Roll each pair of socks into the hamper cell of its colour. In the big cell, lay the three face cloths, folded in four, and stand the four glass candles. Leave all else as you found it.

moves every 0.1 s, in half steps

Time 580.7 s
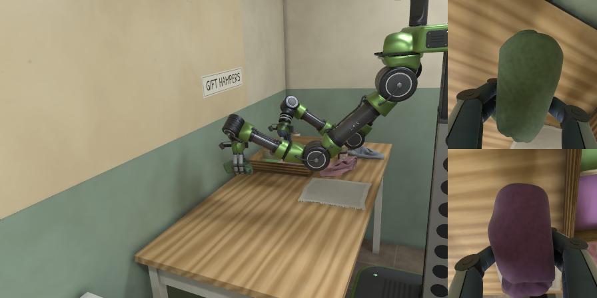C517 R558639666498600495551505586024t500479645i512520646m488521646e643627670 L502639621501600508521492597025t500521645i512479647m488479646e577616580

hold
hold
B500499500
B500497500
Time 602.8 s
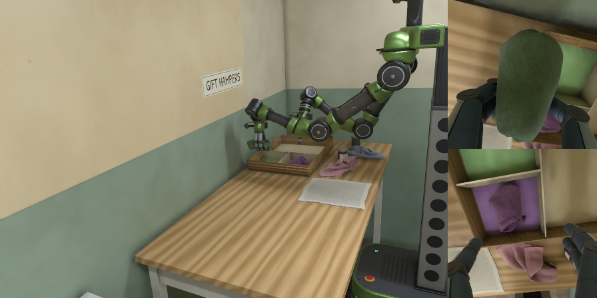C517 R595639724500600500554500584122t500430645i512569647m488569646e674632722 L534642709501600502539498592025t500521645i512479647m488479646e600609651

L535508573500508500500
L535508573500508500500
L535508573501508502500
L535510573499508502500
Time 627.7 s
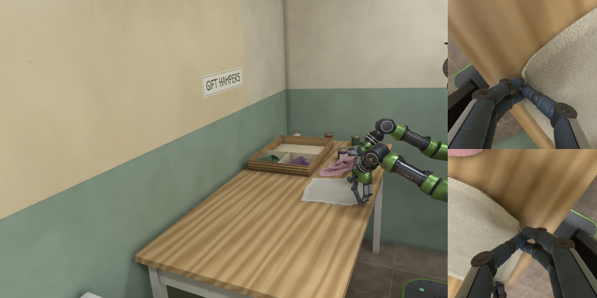C517 R649665647492600500599508506000t500496645i512508647m488502645e747643624 L628677600499600501457499590000t500508646i512493648m488496648e692643522

Lt500497499i500505498m500505498
L502506499t500490495i500510495m500510495
Lt500485492i500514493m500514493
Lt500483491i500516492m500515492
Lt500484492m500514493
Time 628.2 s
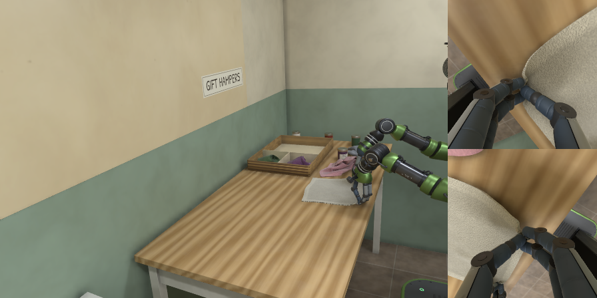C517 R649665647492600500599508506000t500496645i512508647m488502645e747643624 L628677600500600500457499590000t500505644i512495647m488499647e692643522

Lt500485493i500515493
L501502498
L499494496
L496486493
L493472490
L490458486
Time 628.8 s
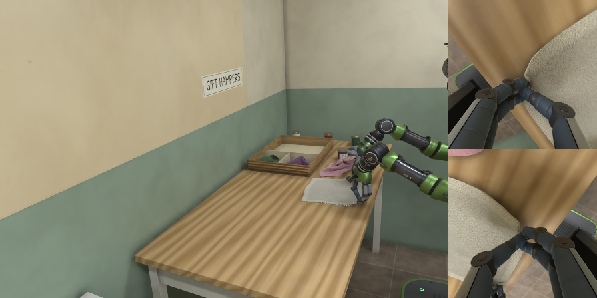C517 R649665647492600500599508506000t500496645i512508647m488502645e747643624 L627676599500600500457500590000t500504644i512498646m488500647e692643522

L487450485
L487448485
L490454486
L492464488
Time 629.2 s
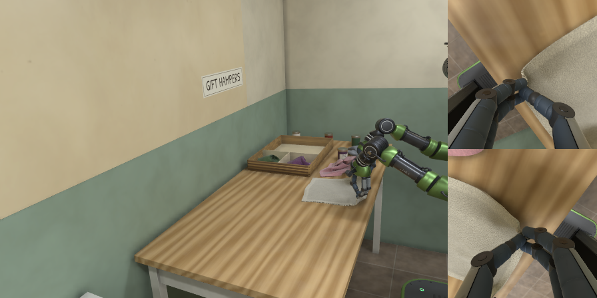C517 R649665647492600500599508506000t500496645i512508647m488502645e747643624 L625668597500600500457499590000t500503644i512499646m488500647e691643524

L496478493
hold
hold
hold
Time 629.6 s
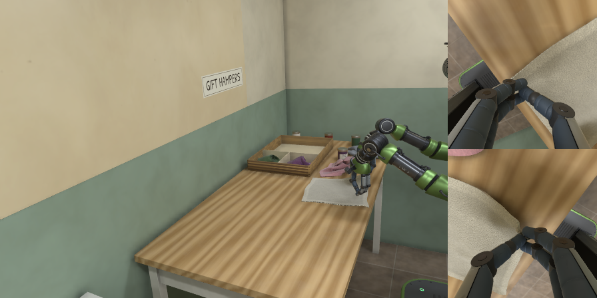C517 R649665647492600500599508506000t500496645i512508647m488502645e747643624 L624665596500600500457500590000t500503644i512499646m488500647e690643525

hold
Lt500498500i500501499m500500499
hold
Lt500498499
Li500503498m500503498
Lt500498499i500502498m500502498
Lt500500501i500501499m500500499
Lt500499500m500501499
hold
Lt500500499
hold
Lt500499500i500502499
Lt500499500
Lt500504501i500497500m500497500
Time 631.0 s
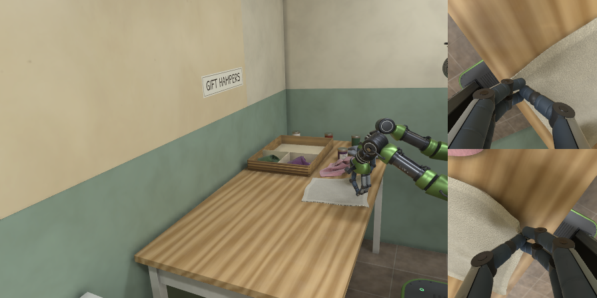C517 R649665647492600500599508506000t500496645i512508647m488502645e747643624 L624665596500600500457500590000t500504644i512496646m488496646e690643525

Lt500517502i500485501m500485501
Lt500522501i500480500m500480500
Lt500523500i500476500m500476500
Lt500516500i500482500m500482500
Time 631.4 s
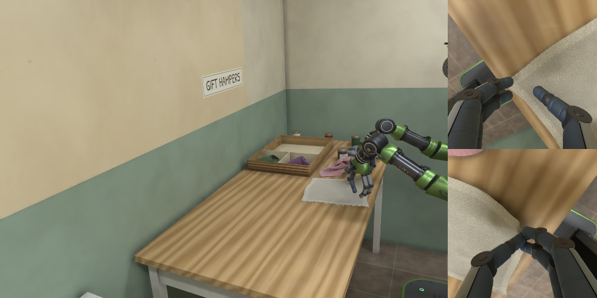C517 R649665647492600500599508506000t500496645i512508647m488502645e747643624 L624665596500600500457500590036t500528646i512475647m488475647e690643525

hold
Lt500504500
hold
hold
Lm500499500
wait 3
L504504505
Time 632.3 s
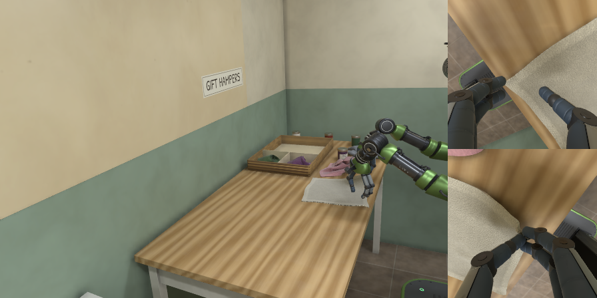C517 R649665647492600500599508506000t500496645i512508647m488502645e747643624 L624665596500600500457500590049t500534646i512468647m488467647e690643525

L506512513
L511524524498498499500
L515534531
L514544529498498499500
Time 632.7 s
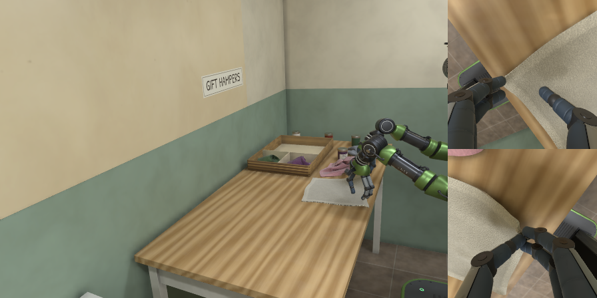C517 R649665647492600500599508506000t500496645i512508647m488502645e747643624 L626669600500600499456501590049t500534646i512467647m488467647e689643526

L511548526498498501500
L508546514
L506538507
L502524501
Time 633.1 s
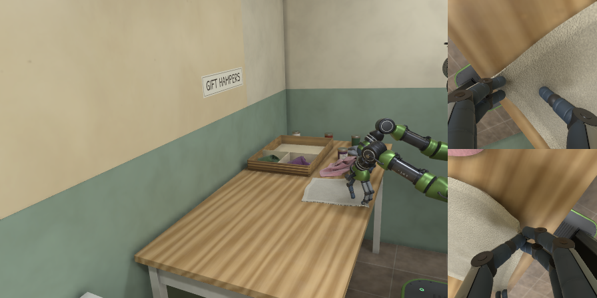C517 R649665647492600500599508506000t500496645i512508647m488502645e747643624 L627676602500600498455502589049t500534646i512467647m488467647e689643525

hold
hold
Lt500501500
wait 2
L501504502t500495500i500505500m500505500
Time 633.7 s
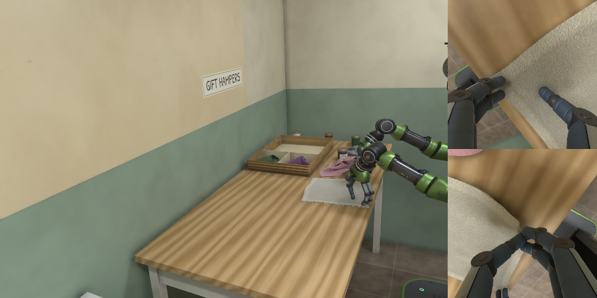C517 R649665647492600500599508506000t500496645i512508647m488502645e747643624 L627677603500600499455501589049t500533645i512467647m488467647e689643525

L499504504
L498504507499500498500i500505500m500505500
L498504507t500495500i500505500m500505500
L498504507t500495500i500505500m500505500
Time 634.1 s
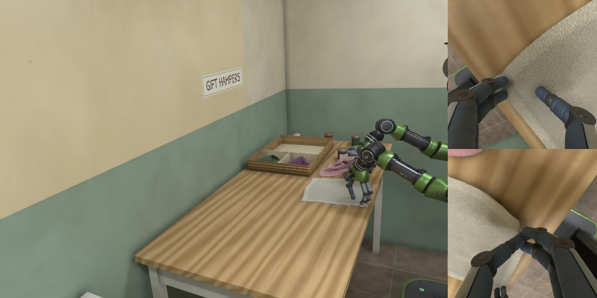C517 R649665647492600500599508506000t500496645i512508647m488502645e747643624 L626677604501600498455502589039t500528645i512472647m488472647e689643526

L498504507t500496500i500505500m500505500
L498504507t500496500i500505500m500505500
L498504507t500496500i500505500m500505500
L498502507498500501500t500496500i500505500m500505500
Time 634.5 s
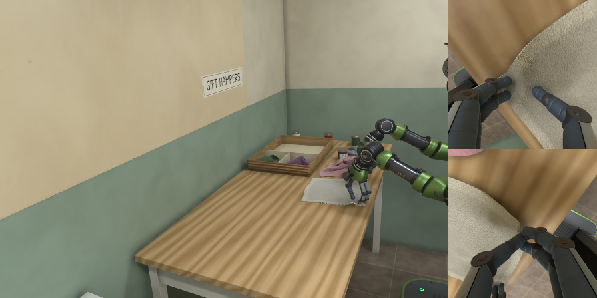C517 R649665647492600500599508506000t500496645i512508647m488502645e747643624 L626677605501600498455502589029t500523645i512477647m488477647e687643527

L498502507498500499500t500496500i500505500m500505500
L498502507t500496501i500505500m500505500
L498504507t500496501i500505500m500505500
L498504507498500499500t500496500i500505500m500505500
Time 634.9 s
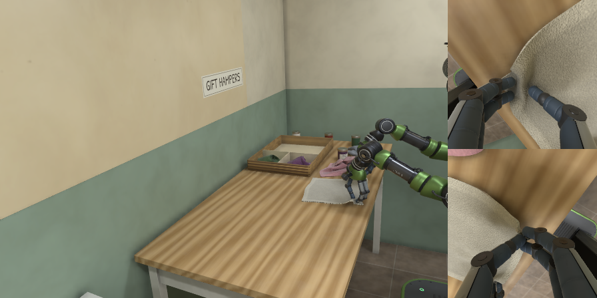C517 R649665647492600500599508506000t500496645i512508647m488502645e747643624 L625677606501600497455503589018t500517645i512482647m488482647e686643529

L498504507t500495500i500505500m500505500
L498504507496500499500t500496500i500505500m500505500
L498502507t500496501i500505500m500505500
L499504504498500499500t500496501i500505500m500505500
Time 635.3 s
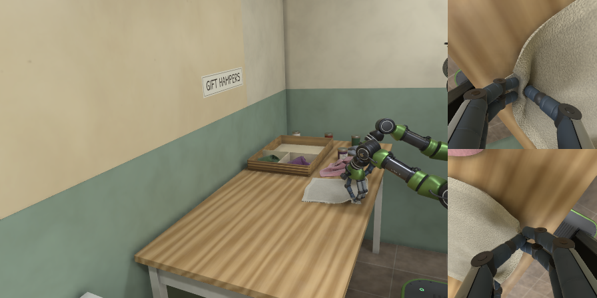C517 R649665647492600500599508506000t500496645i512508647m488502645e747643624 L624677608502600496455505589008t500512645i512487647m488487647e685643530

Lt500496500i500505500m500505500
L501504498t500495500i500506500m500505500
Lt500495500i500506500m500506500
Lt500499500i500506499m500506499
Lt500500499i500507499m500507499
L501504498i500508499m500503499
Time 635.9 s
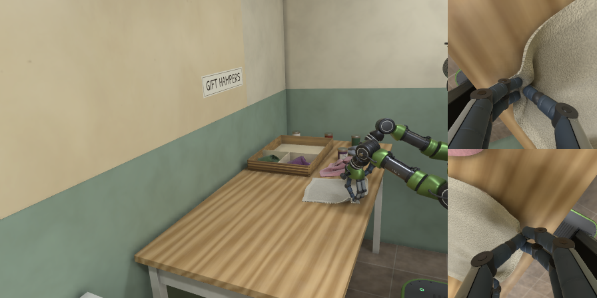C517 R649665647492600500599508506000t500496645i512508647m488502645e747643624 L624677608502600495455505589002t500511646i512493648m488491648e684643531

L501500498t500498499i500503499m500503499
L499494498t500492497i500506497m500507497
L498486499t500485494i500510495m500511495
L495476497t500482491i500514493m500514493
L493470496
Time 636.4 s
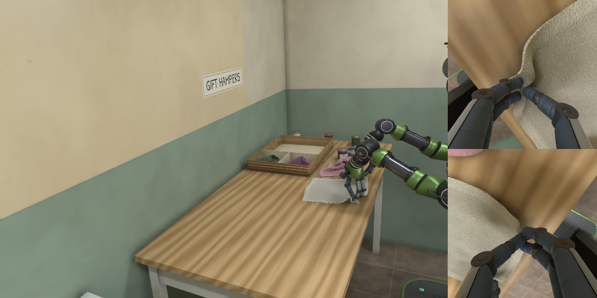C517 R649665647492600500599508506000t500496645i512508647m488502645e747643624 L624675608502600495455505589000t500510646i512493647m488492647e684643531

L492466494502502501500
L491468496502504501500
L491468496505506503500
L489468497505506503500
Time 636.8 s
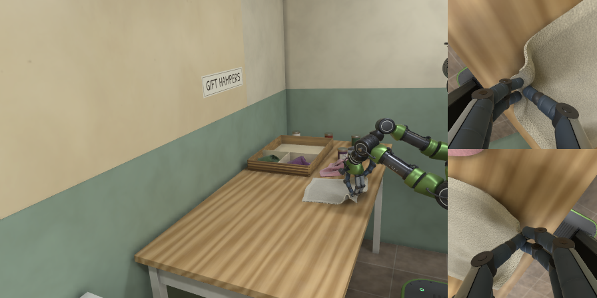C517 R649665647492600500599508506000t500496645i512508647m488502645e747643624 L622670607501600497457504590000t500509645i512494647m488492647e683643532

L491468496505506503500
L491472496505504503500
L493478498505504503500
hold
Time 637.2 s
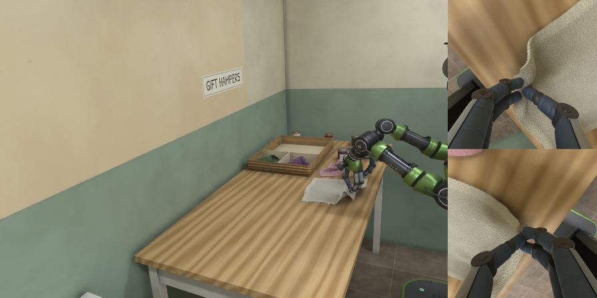C517 R649665647492600500599508506000t500496645i512508647m488502645e747643624 L621666607500600500459500591000t500509645i512494647m488492647e682643533

hold
L499496498
hold
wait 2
R497492503 L496496499
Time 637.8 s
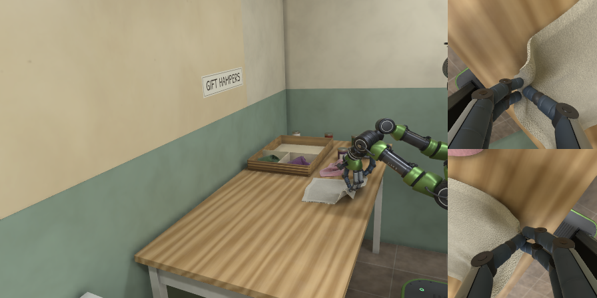C517 R649665647492600500599508506000t500496645i512508647m488502645e747643624 L620665607500600500460500592000t500509645i512494647m488492647e682643533

R490484509499500498500 L489492499
R482472516499500496500 L477488500
R473464522500500494500 L469484502
R468458526 L465482501
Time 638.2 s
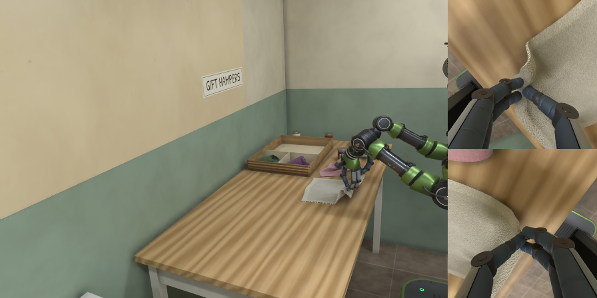C517 R646662649493600500600507506000t500496645i512508647m488502645e742643625 L617663607500600500460500592000t500509645i512494647m488492647e680643535

R464458529500500494500 L463480502
R460462528 L461480503
R456468529501500496500 L461482503
R450474529501500496500 L460484505
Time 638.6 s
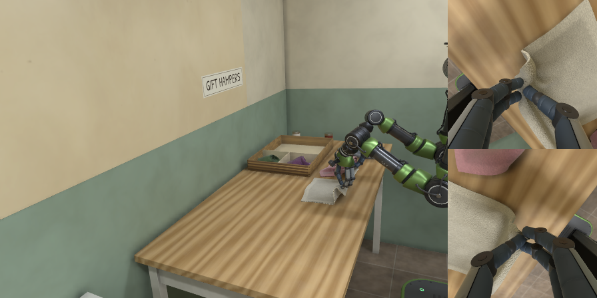C517 R640656654496600500600504506000t500496645i512508648m488502645e730643629 L611661608500600500460500592000t500509645i512494647m488492647e675642539

R448478529501500496500 L460488507
R446482530501500496500 L459488509500498500500
R446488530501500496500 L460492511
R446494530501500496500 L458494512498498501500
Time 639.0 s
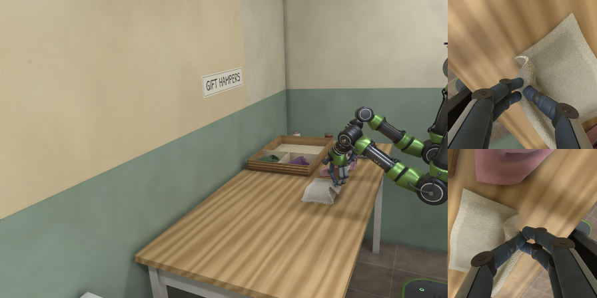C517 R631653658499600500600501506000t500496645i512508648m488501645e719641634 L604659610500600500459500591000t500510645i512494647m488493647e670641543

R446500530502500493500 L460498511498498499500
R445508528502500493500 L460502513493498498500
R447514527502500493500 L461508515491498496500
R447518527502500491500 L461512515489498497500
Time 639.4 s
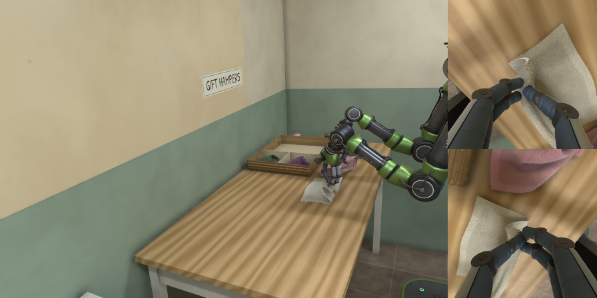C517 R622654663503600500600497506000t500496645i512508648m488501645e710638637 L598659612501600498458503591000t500510645i512494647m488493647e665639547

R448520529502500491500 L461514515488498495500
R448520529502500491500 L463514515488498495500
R449522527502500493500 L465514516488498495500
R456518521502500493500 L469510515491498496500
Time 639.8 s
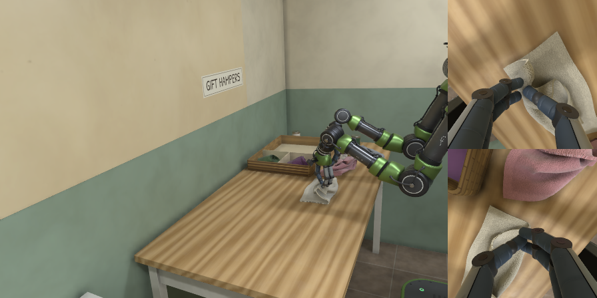C517 R614657668508600500599492506000t500498644i512504646m488502646e701635641 L592662615504600491458510590000t500509645i512494647m488492647e658637552

R465514516 L476508511493498498500
Rt500508496i500494497m500493497 L485504506
R491502505 L494502502498500499500
R498500501500500500500m500493497
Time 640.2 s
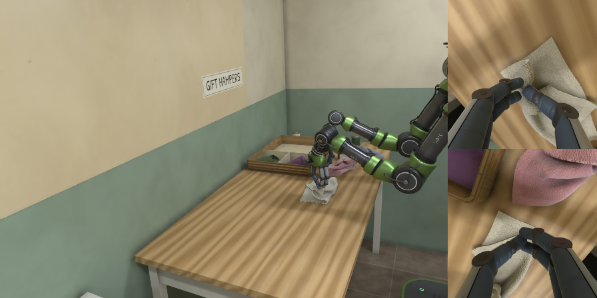C517 R609659670510599501599490506000t500498644i512504646m488503646e697633642 L588663616506599488457513589000t500509645i512494647m488492647e655635555

Rt500506497i500495498m500494498
Rt500501499i500499499m500498499
Rt500499500i500501500m500501500
Rt500499500
Rt500501500i500499500m500499500
R497500497t500498500i500501500m500501500 L502498499
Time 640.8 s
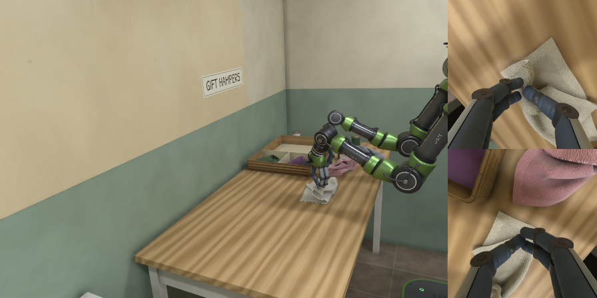C517 R609659670510599501599490506000t500496645i512505646m488504646e697633642 L588663616506599488457514589000t500509645i512494647m488492647e655635555

R489500489t500488501i500511501m500512501
R475502478500502500500t500477501i500521501m500518501
R462502467501502502500t500477500i500520500m500520500
R449502460501504502500t500483500i500516500m500518500
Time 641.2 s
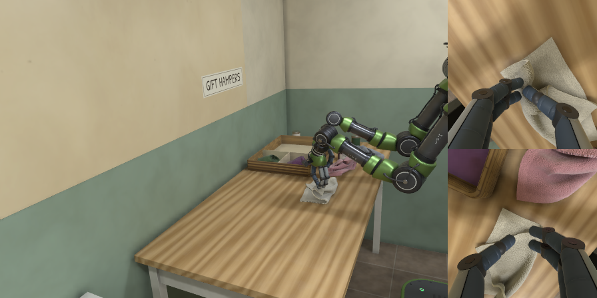C517 R606660667510599501599490506026t500477646i512522647m488519647e695632642 L588663616506599488457514589000t500509645i512494647m488492647e655635555

R444502457t500492500m500511500
R444506455501504502500m500506500
R444508455499504502500
R446514455
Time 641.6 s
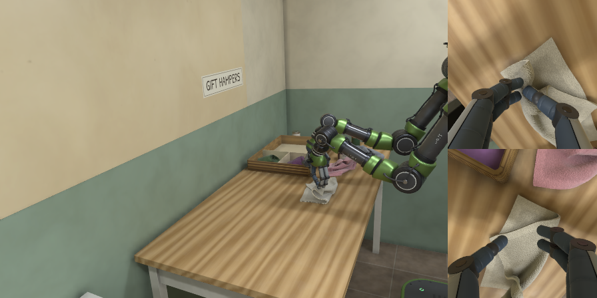C517 R597661661510600501599490503043t500469646i512530647m488530647e689629640 L588663616506599488457514589000t500509645i512494647m488492647e655635555

R448518456501504502500
R451528458
R452534462500504500500
R462544467
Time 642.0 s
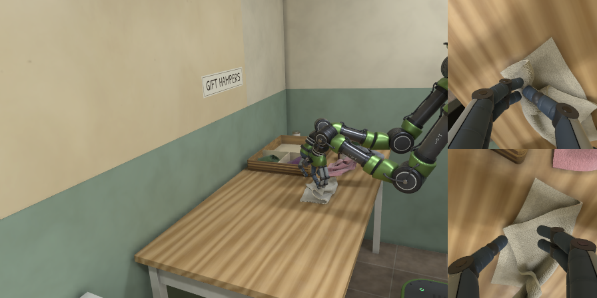C517 R588665654509600500600490502044t500469646i512530647m488530647e684626638 L588663616506599488457514589000t500509645i512494647m488492647e655635555

R473552477
R487556485
R496550493
R499536498
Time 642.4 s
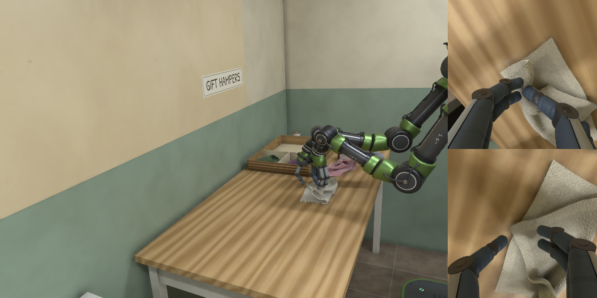C517 R584673651510600500600490501044t500469646i512530647m488530647e682624637 L588663616506599488457514589000t500509645i512494647m488492647e655635555

R502522499
hold
hold
hold
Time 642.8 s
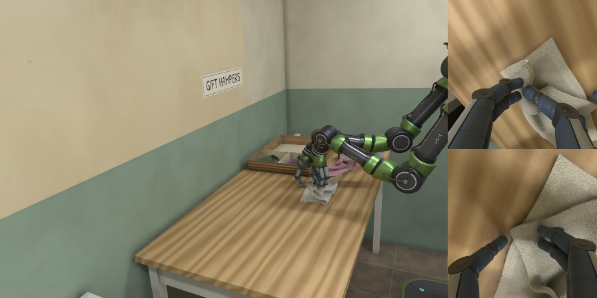C517 R584676651510600500600490501044t500469646i512530647m488530647e682624637 L588663616506599488457514589000t500509645i512494647m488492647e655635555

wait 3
R502498501
hold
hold
R503500503t500505500i500494500m500495500
R505502505501500502500
R507502504t500505500m500495500
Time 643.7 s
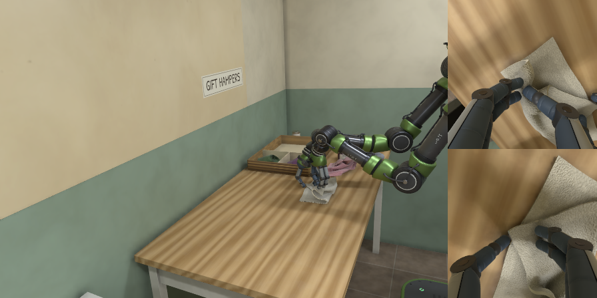C517 R585676652509600500600491501036t500473646i512526647m488526647e682625637 L588663616506599488457514589000t500509645i512494647m488492647e655635555

R509500502t500506500i500494500m500495500
R511498501501500504500t500505500i500494500m500495500
R513498501500500508500t500506500i500494500m500495500
R513496501499500511500t500506500i500494500m500495500
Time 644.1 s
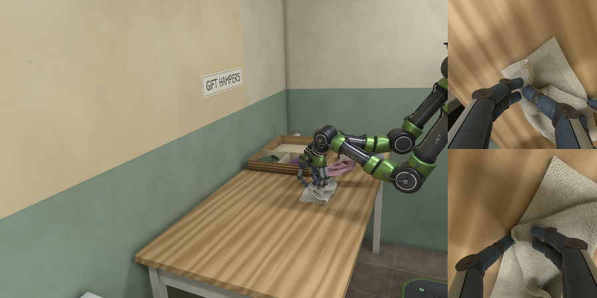C517 R586676652507600500600493501024t500479646i512520647m488521647e684626637 L588663616506599488457514589000t500509645i512494647m488492647e655635555

R513496501499500511500t500506500i500494500m500495500
R512498499500500508500t500506500i500494500m500495500
R510498499t500506500i500494500m500495500
R510500499t500506500i500494500m500495500
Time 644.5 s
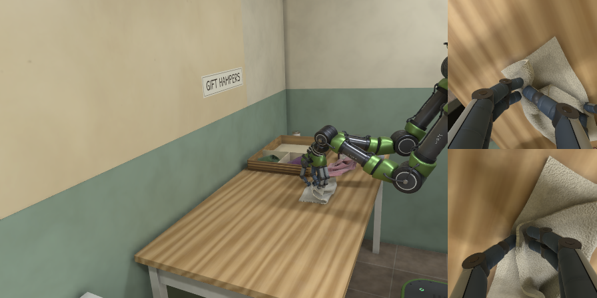C517 R587676652502600500600498501011t500487646i512514647m488515647e688629636 L588663616506599488457514589000t500509645i512494647m488492647e655635555

R510500499t500506500i500493500m500495500
R510500499t500506500i500493499m500495500
R510500499t500506500i500493499m500494500
R510500499t500507499i500493499m500494499
